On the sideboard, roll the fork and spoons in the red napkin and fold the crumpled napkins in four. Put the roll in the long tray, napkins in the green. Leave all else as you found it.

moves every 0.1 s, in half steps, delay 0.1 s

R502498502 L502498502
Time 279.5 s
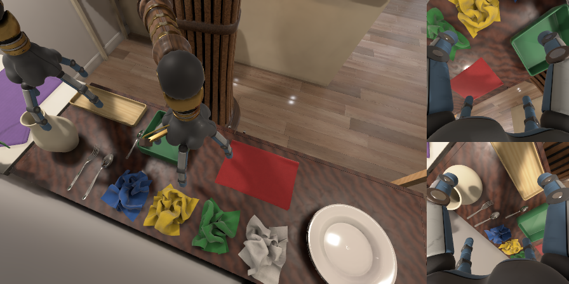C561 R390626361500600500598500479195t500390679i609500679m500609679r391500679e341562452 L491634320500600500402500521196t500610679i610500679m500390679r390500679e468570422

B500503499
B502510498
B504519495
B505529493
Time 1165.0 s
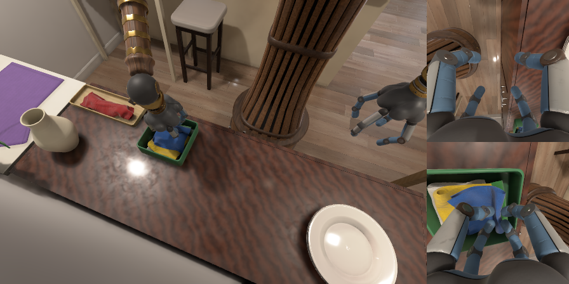C561 R467669363510597524591481537027t500476679i523500678m500523679r477500679e459552439 L641644345493600497539500408099t500559679i559500679m500441679r441500679e739526359

R504494509519500494500
R504492509517500494500
R506486509
R505478511e501488496
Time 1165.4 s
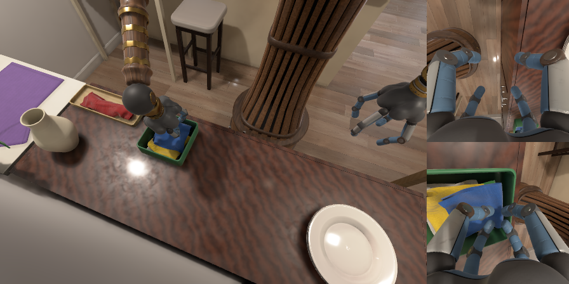C561 R468668365514593535590473534028t500476679i523500678m500524679r476500679e462556433 L641644345493600497539500408099t500559679i559500679m500441679r441500679e739526359

R503472512e498480502
R505472511498500500500i501500501r499500500e496484509
R507472511496500501500e494480512
R513472513494500501500t500498500i503500500m500502500r498500500
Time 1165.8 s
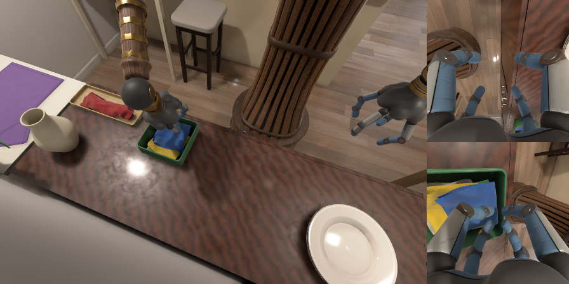C561 R469662367515592537590472534028t500476679i524500679m500524679r476500679e461551435 L641644346493600497539500408099t500559679i559500679m500441679r441500679e739526359

R522466516492500502500t500497500m500503500r497500500
R527464521493500504500t500498500m500502500r498500500
R530464522491500504500t500496500i504500500m500504500r496500500
R531464522490500502500t500498500i503500500m500503500r498500500e492462528
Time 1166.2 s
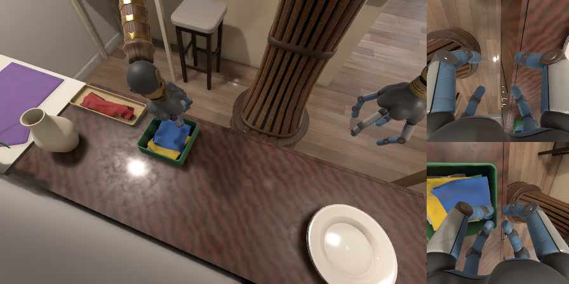C561 R473656370512594532590476536033t500473679i526500679m500526679r474500679e458543442 L641644345493600497539500408099t500559679i559500679m500441679r441500679e739526359

R530466522490500502500t500495500i505500500m500505500r495500500
R529468520490500502500t500498499i502500500m500502500r498500500
R529476520490502502500t500495499i505500500m500505500r494500500
R530484522492500502500t500498500i503500500m500503500r497500500
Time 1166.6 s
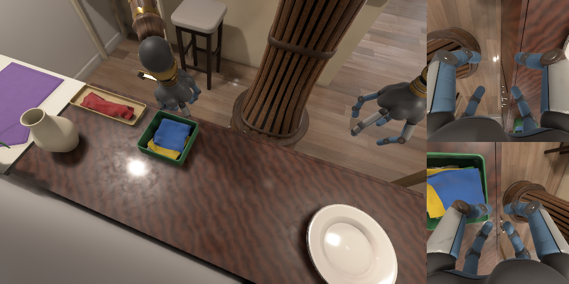C561 R480649374509597524591482537042t500469679i530500679m500530679r470500679e456534450 L641644345493600497539500408099t500559679i559500679m500441679r441500679e739526359

R528492523494500501500t500494500i506500500m500506500r494500500e499484513
R528496523494500501500t500497500i503500500m500504500r497500500
R528496523495500503500t500494500i506500500m500506500r494500500
R528496523493500504500t500498500i503500500m500503500r497500500
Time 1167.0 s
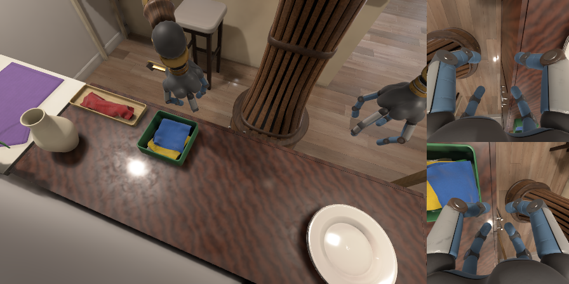C561 R486647378507598518591486538052t500464679i535500679m500535679r465500679e455529455 L641644345493600497539500408099t500559679i559500679m500441679r441500679e739526359

R528494523492500502500t500494500i506500500m500506500r494500500
R526494523494500501500t500497500i503500500m500503500r497500500
R528496523494500501500t500494500i506500500m500506500r494500500e500486510
R528496523492500502500t500498500i503500500m500503500r497500500e502484510
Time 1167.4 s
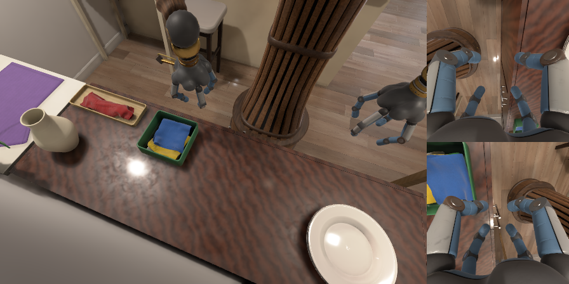C561 R492646383505599513592490539063t500458679i541500679m500541679r459500679e455526460 L641644346493600497539500408099t500559679i559500679m500441679r441500679e739526359

R528496523492500502500t500495500i506500500m500506500r494500500
R528496523494500501500t500497500i503500500m500503500r497500500
R528496523495500503500t500494500i506500500m500506500r494500500
R528496523493500504500t500497500i503500500m500503500r497500500
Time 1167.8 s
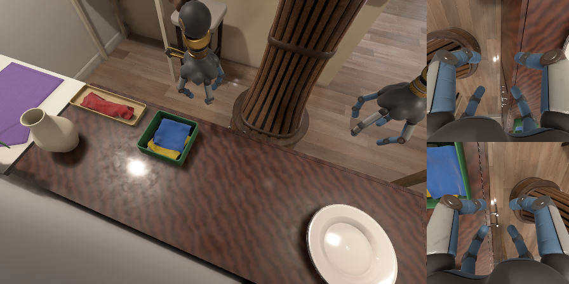C561 R498645387503600508592494539073t500454679i546500679m500546679r454500679e455522463 L641644345493600497539500408099t500559679i559500679m500441679r441500679e739526359

R528496523492500502500t500494500i506500500m500506500r494500500e494508518
R528494524494500501500t500498500i503500500m500503500r497500500e487526523
R528496524494500501500t500494500i506500500m500506500r494500500e490518519
R528498523492500502500t500498500i503500500m500503500r497500500e496504511
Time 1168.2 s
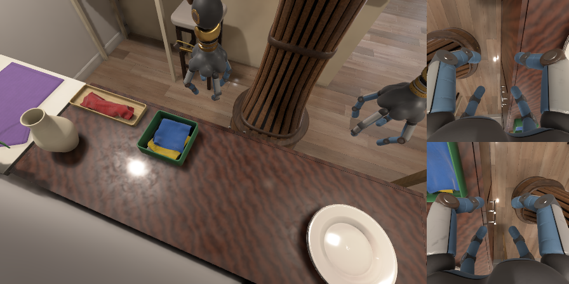C561 R504644392501600502592498540084t500448679i551500679m500551679r449500679e454523467 L641644345493600497539500408099t500559679i559500679m500441679r441500679e739526359

R525496519493500504500t500495500i506500500m500506500r494500500e499500504
R522494518495500503500t500498500i503500500m500503500r497500500e500498502
R520496516496500501500t500496500i505500500m500504500r496500500e500496502
R515498513i503500500
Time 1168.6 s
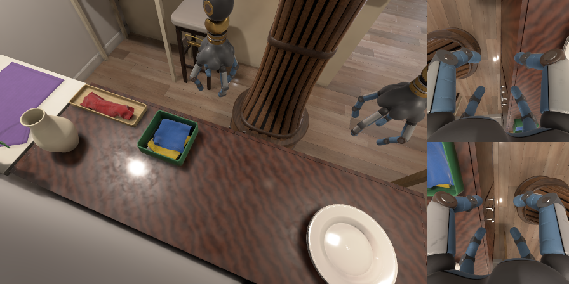C561 R509644396499600497592502539094t500443679i557500679m500557679r443500679e453523470 L641644346493600497539500408099t500559679i559500679m500441679r441500679e739526359

R510500508498500500500m500502500
R505500505
hold
hold
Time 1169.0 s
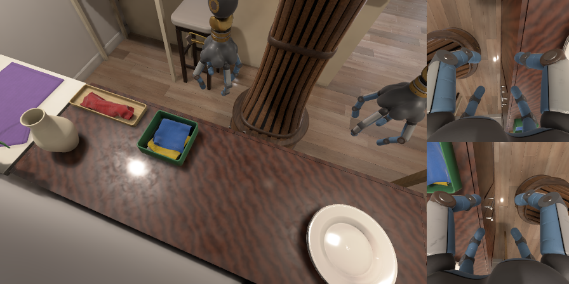C561 R511644397498600495592504539098t500441679i559500679m500559679r441500679e453522470 L641644345493600497539500408099t500559679i559500679m500441679r441500679e739526359

hold
hold
hold
hold
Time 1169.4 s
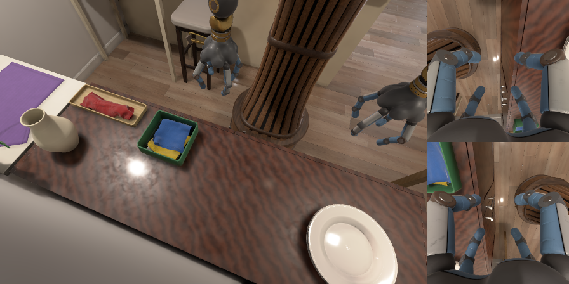C561 R511644397498600495592503539098t500441679i559500679m500559679r441500679e453522470 L641644345493600497539500408099t500559679i559500679m500441679r441500679e739526359

hold
hold
hold
hold
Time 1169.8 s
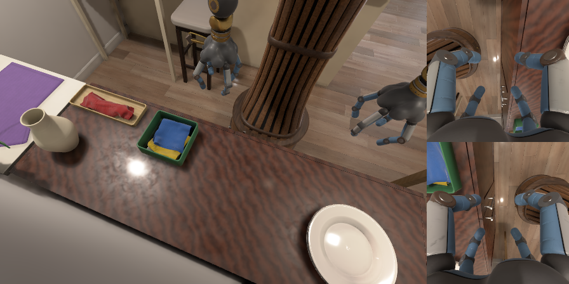C561 R511644397498600496592503539098t500441679i559500679m500559679r441500679e453522470 L641644345493600497539500408099t500559679i559500679m500441679r441500679e739526359

done
